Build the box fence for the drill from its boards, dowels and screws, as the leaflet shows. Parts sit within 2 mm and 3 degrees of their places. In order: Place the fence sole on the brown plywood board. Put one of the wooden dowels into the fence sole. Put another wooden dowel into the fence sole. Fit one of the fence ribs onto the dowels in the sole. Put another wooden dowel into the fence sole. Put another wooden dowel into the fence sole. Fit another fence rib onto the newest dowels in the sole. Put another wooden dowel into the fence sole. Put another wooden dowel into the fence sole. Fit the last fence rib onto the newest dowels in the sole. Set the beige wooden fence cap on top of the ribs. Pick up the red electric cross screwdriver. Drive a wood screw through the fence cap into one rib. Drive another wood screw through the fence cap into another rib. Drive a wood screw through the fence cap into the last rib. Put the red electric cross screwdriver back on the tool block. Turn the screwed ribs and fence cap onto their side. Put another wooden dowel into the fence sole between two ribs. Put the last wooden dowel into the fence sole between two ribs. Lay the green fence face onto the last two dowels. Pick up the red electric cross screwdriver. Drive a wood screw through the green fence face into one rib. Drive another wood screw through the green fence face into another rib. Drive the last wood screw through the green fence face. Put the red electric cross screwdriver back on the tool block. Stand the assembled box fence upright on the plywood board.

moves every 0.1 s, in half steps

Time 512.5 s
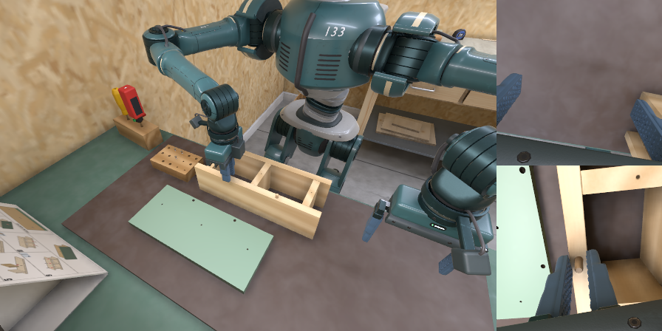C545 R482616360501600499537500593016e439554421 L562602300500600500413500549110e632547329

hold
R498494499
R498486499
R500474500
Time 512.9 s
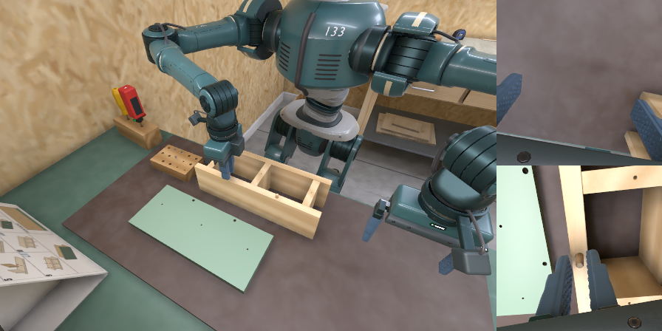C545 R482613359500600499537501593016e439553421 L562602300500600500413500549110e632547329

R500476500
R501484498
R500492500
hold
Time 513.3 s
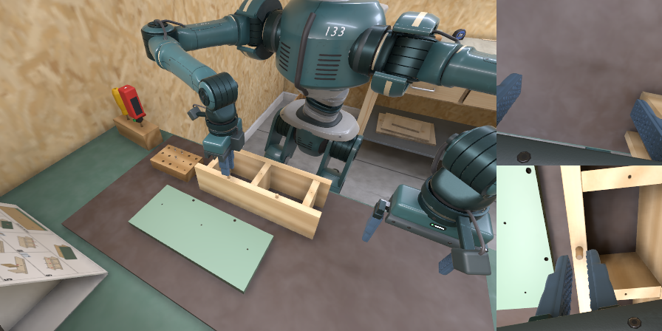C545 R482610359501600499537501593016e439551421 L562602300500600500413500549110e632547329

R500500500
R500500500500500500484
hold
hold
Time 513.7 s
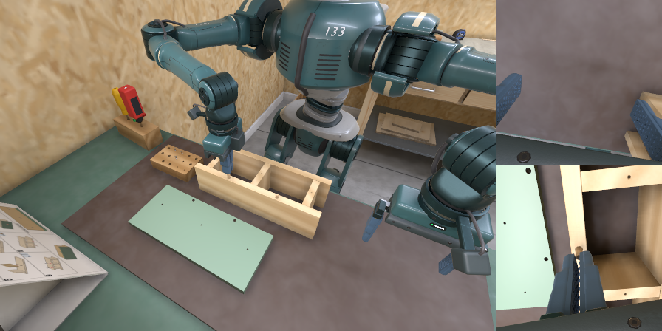C545 R482609360501600499537501593000e439551421 L562602300500600500413500549110e632547329

hold
hold
R500502500
R500504500
R500512500502498501500
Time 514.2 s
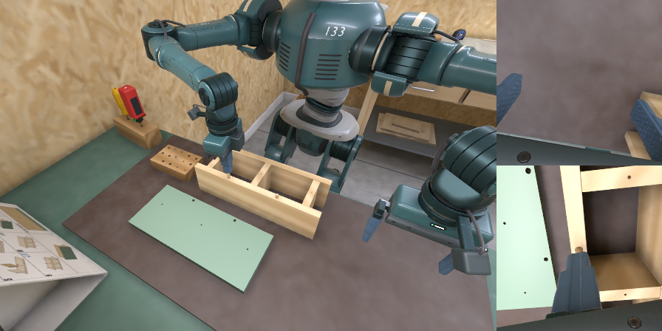C545 R482610360501600499537501593000e439551421 L562602300500600500413500549110e632547329

R500520500
R500524500
R502528501
R502538501500498500500
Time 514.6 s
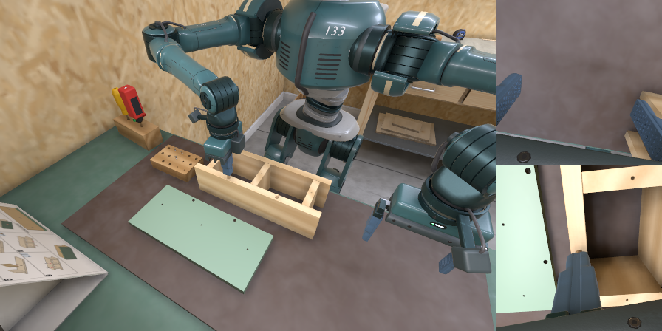C545 R482612359500600499536501593000e439552421 L562602300500600500413500549110e632547329

R502548501501498498500
R500548500
R502548501
R502546501
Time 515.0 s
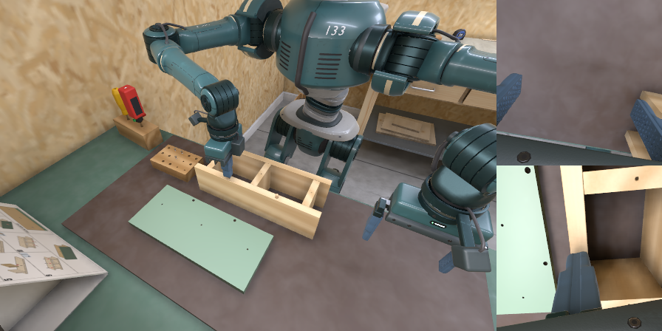C545 R482614359500600498536502593000e439553421 L562602300500600500413500549110e632547329

hold
hold
hold
hold
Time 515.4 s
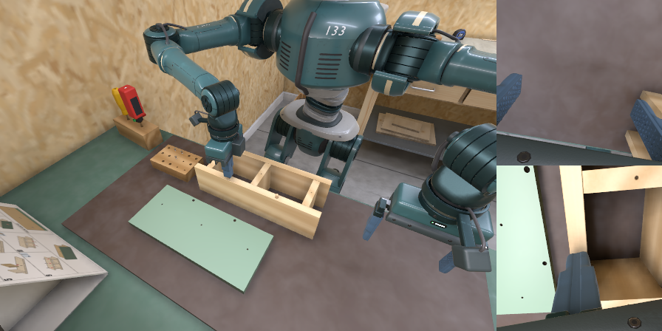C545 R482614359500600498536502593000e439554421 L563602300500600500413500549110e632547329

R500534500 L484506501500498503500
R499522502 L470514507
R499500502 L444524518501498506500
R494478501500494500540 L421528529498496509500
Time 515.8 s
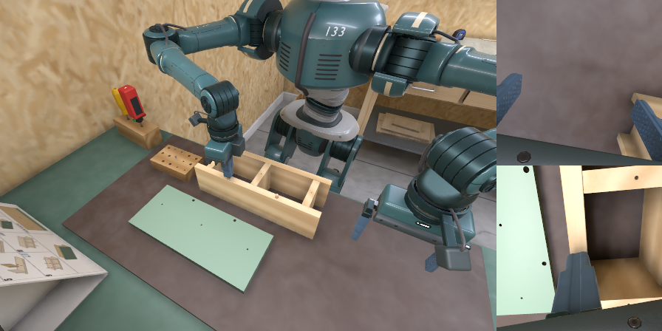C545 R482614359500600499536501593000e439553421 L556605302497600500412498548110e630547327

R470468500494476501540 L407534538497494510500
R446474502490458503540 L402536541499494512500
R423492500488440503540 L398538543499494512500
R411502499485428504540 L399538542498494513500
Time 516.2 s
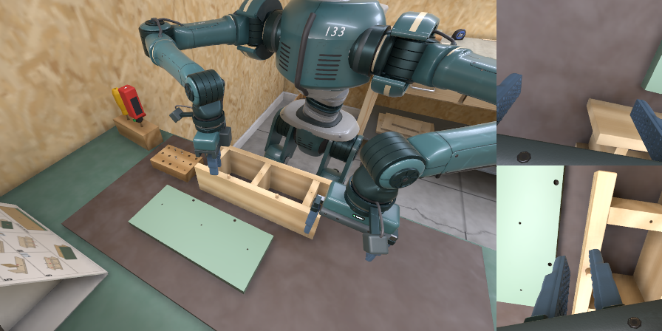C545 R472609360499600493508507599026e435552428 L536612311490599499411491544110e616547321

R406506502483424502540 L399538542498494513500e423508480
R406506502482424504540 L399538542499494514500e422506484
R407508501484426505540e477510560 L400538540500494513500
R413510500484428505540e483508550 L403538540499494512500
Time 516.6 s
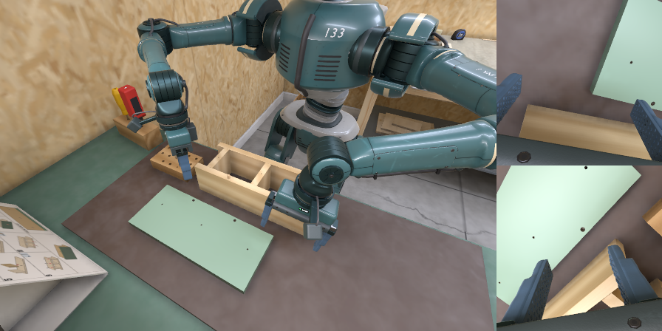C545 R452610360503598482455518587062e429554442 L514620320481598497410483540110e599549317

R424524501485436504540 L414534535497496510500
R439542502488448503540 L431528529498496509500
R459554502492464504500 L451518519500498507500
R476560502496478502500 L470512510499498504500
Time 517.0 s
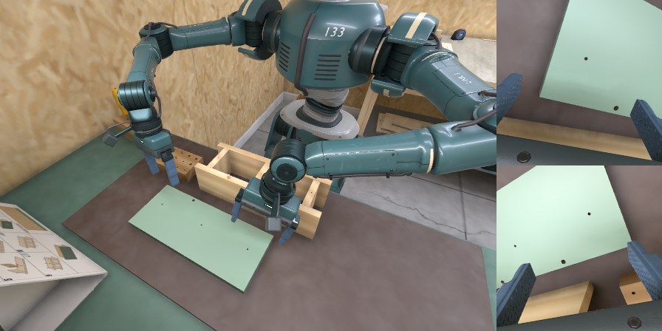C545 R438618360509597475425523562098e427559448 L499626327475597496410478538110e585552317

R490552500497490500500 L486506505
R498534499499496502500 L496502502499500502500
R500518500 L500500500
R502506501500500500500
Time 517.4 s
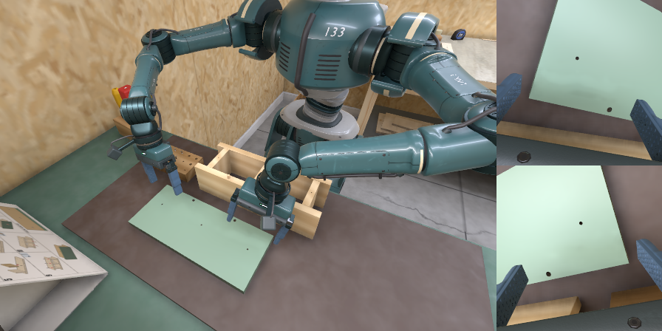C545 R437626360510596475422523558110e427563448 L497627327474596495410477537110e584553317

hold
hold
R501504498 L500504500
R500510497 L500512500
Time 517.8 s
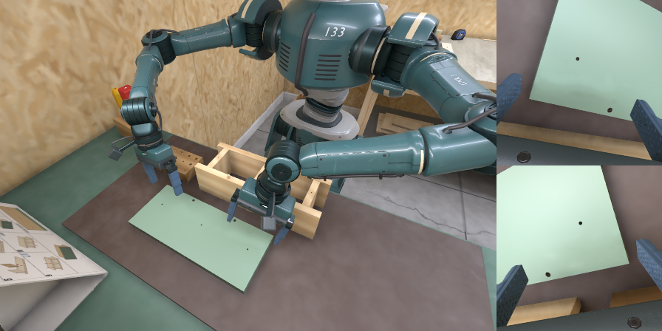C545 R437626360510596475422523558110e427563448 L497627327474596495410477537110e584553317

R500522497 L497522500
R501528498 L497530500502500501500
R502530497 L497534500
R502530497 L497532500
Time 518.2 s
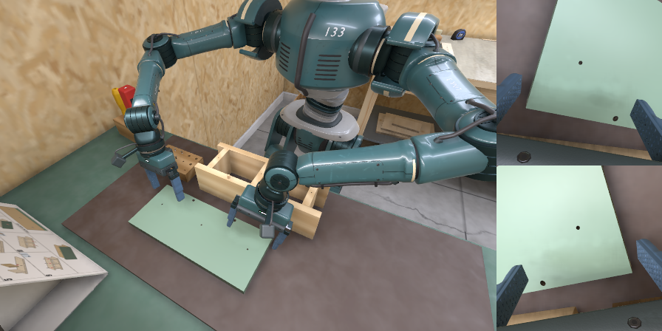C545 R437631360510596475422523558110e428565447 L497633327473596496410476537110e583556317

R504526498 L496526502
R507520498 L495518504
R511510496 L491510506
R512504494 L487504508
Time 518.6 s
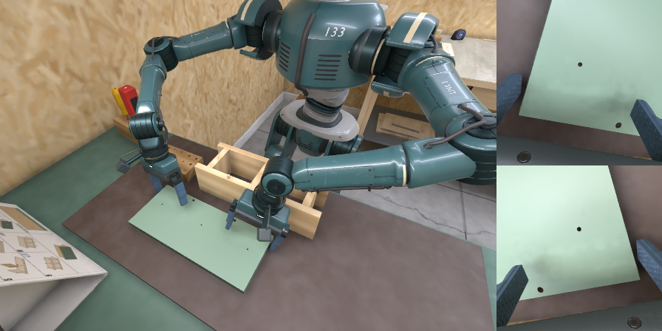C545 R439635359510596475422523558110e429567446 L495637328473596496410476537110e581559318

R513500492 L487500508
R513500492 L487498508
R517498490498500499500 L483498510
R518498489 L480496510
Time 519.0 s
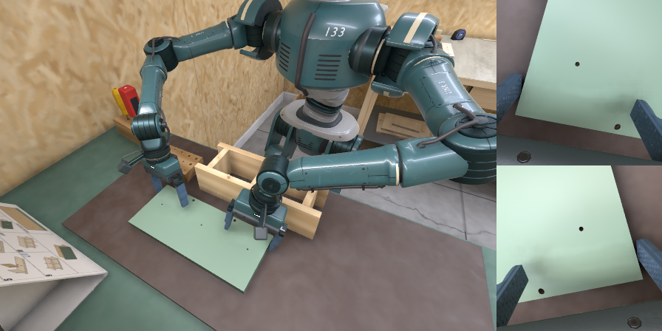C545 R439636359507597476422520559110e429567445 L495637328476597495409480537110e578559318

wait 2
R520496490 L482494511
hold
R520494490 L482492511
R520484490494500495500 L482484511500502510500
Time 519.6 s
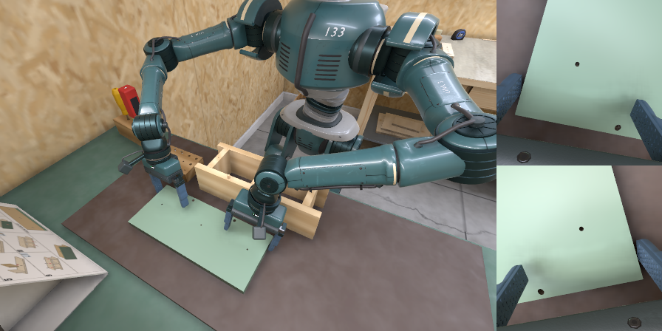C545 R439636359507597477422520559110e429567444 L495638328477597494409481537110e578559318

R520470490491500496500 L482470511499502512500
R518448489488500496500 L483446510496500512500
R516430485486498499500 L480428507495500514500
R514420478487498500500 L477418500495500514500e514460498
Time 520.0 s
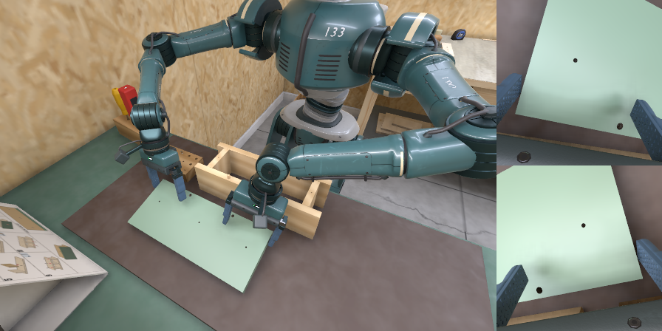C545 R439629358505596473421520558110e428564447 L494631328475596490410480539110e579554318

R510420470488500499500 L475418494495500514500e510460500
R504422461488500496500 L468420483495500514500e503464502
R500426453487498498500e503474482 L464424478496502512500
R500424450487498498500 L462422474496502512500
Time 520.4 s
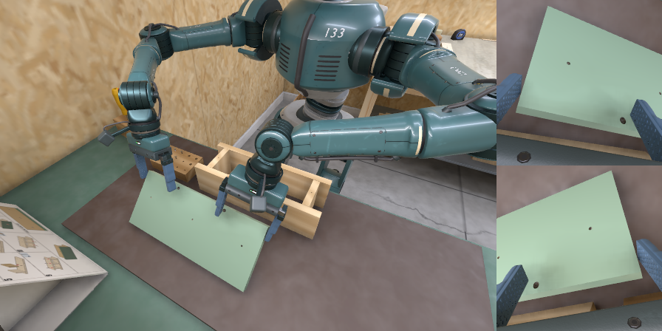C545 R435612353501594466420521557110e428558445 L491614322471594484411479540110e580546318

R500426453487498498500 L464422475496502512500
R504422458490498497500 L466420482498502513500
R506418462490498497500 L468416489499502512500
R511414466 L472414491499500512500
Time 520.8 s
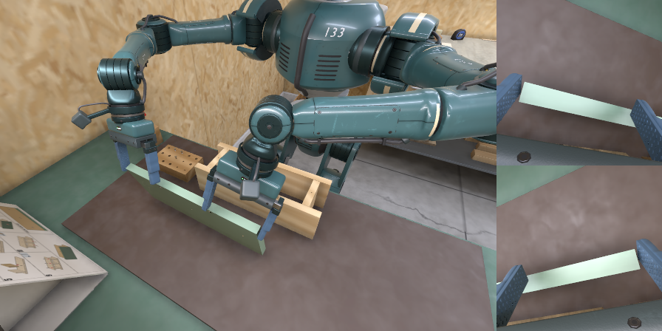C545 R432597346498593462420521556110e429552441 L487599316468593480411479541110e580541319

R511414468491498496500 L470412493
R511416468491498496500 L472412494500502510500
R513416470491498496500 L474414498500504510500
R520424480 L481424508
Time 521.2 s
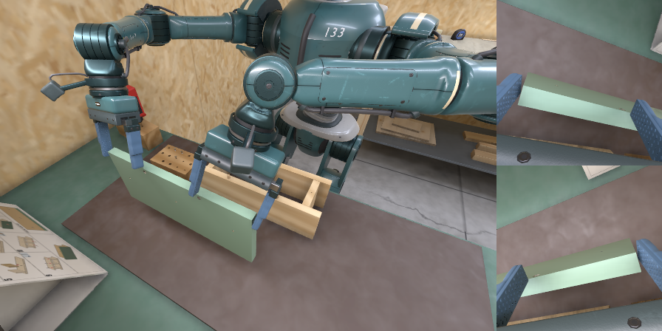C545 R429581342497592460420521555110e431545437 L485583311467592477412478542110e579535321

R528438496496498492500 L489438522504502508500
R541458518500498490500 L502458544508502506500
R552474537504496488500 L512472564512502504500e515482504
R561486553507496488500 L521486578516502502500e519486502
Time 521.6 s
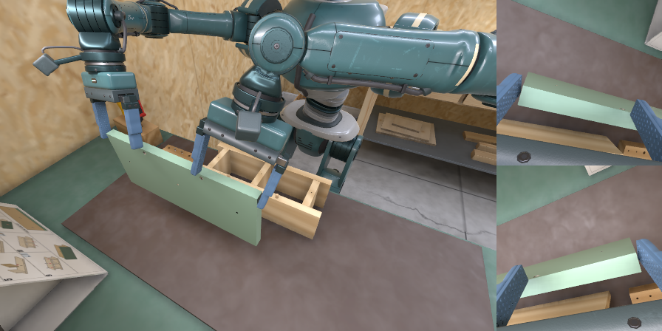C545 R433573347498593463420521556110e431541440 L488575317468593480411478541110e581531322

R566492559508496486500 L527492585517502500500e520492500
R566494562508498486500 L527496588517502500500e520494500
R566494562509498484500 L528494586517500500500
R566494562509498484500e492494537 L528494586517500500500
